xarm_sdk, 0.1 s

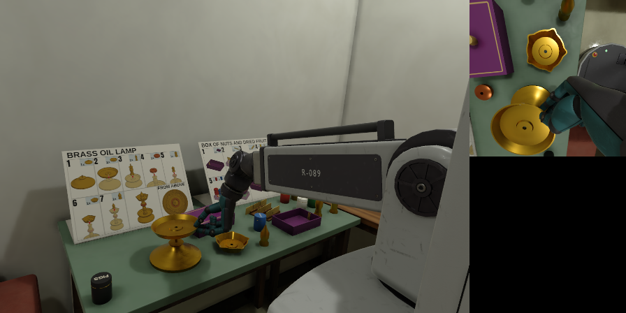R 617 74 104, 44 74 -50, -25 -43 -87, 0, tips 16 38 122, 23 51 120, 6 51 122, -8 29 64, -17 31 56. Base. Camera -84 381 493, 84 -49 -22, -49 -87 6
arm.set_servo_cartesian([617.5, 74.0, 103.6, -119.9, -0.5, -30.6])
arm.set_gripper_position(0)
arm.move_thumb(15.5, 38.2, 121.6)
arm.move_index(23.2, 50.7, 119.9)
arm.move_middle(5.9, 50.9, 121.7)
arm.move_ring(-7.9, 29.1, 63.8)
arm.move_little(-17.1, 31.2, 56.1)
base.move(0.0, 0.0, 0.0)

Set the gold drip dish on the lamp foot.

arm.set_servo_cartesian([616.6, 73.0, 97.0, -119.8, -0.5, -30.4])
arm.move_thumb(17.6, 64.1, 107.6)
arm.move_index(21.5, 44.3, 117.8)
arm.move_middle(5.1, 41.8, 116.5)
arm.move_ring(-8.1, 29.3, 62.4)
arm.move_little(-16.2, 30.7, 57.4)
base.move(0.1, -0.1, 0.0)
